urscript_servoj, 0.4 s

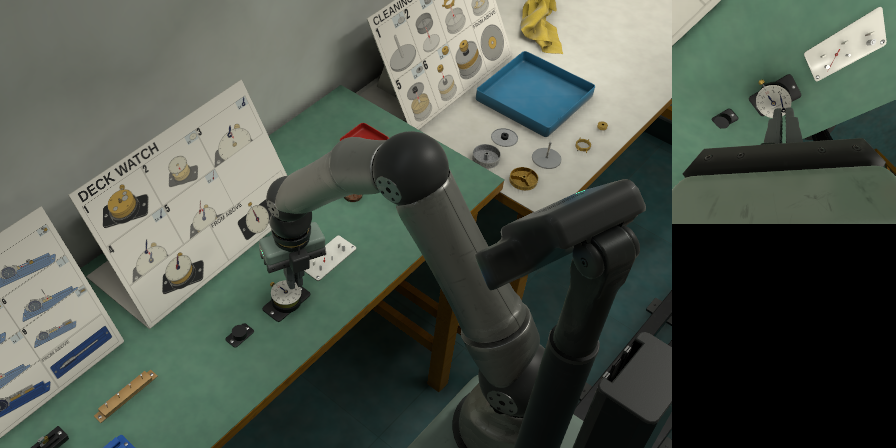R joints -9 28 -10 113 7 40 19, 508 8 929, 0 0 -100, -41 -91 0, 5. Torso joints 538. Camera -234 702 2218, 45 -49 -74, -74 -67 0
servoj([-0.1612, 0.4892, -0.1733, 1.9696, 0.1231, 0.6927, 0.3401])
rq_move(244)
set_torso([0.538])

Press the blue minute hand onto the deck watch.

servoj([-0.1107, 0.5194, -0.0841, 1.9479, 0.0687, 0.6721, 0.0761])
rq_move(253)
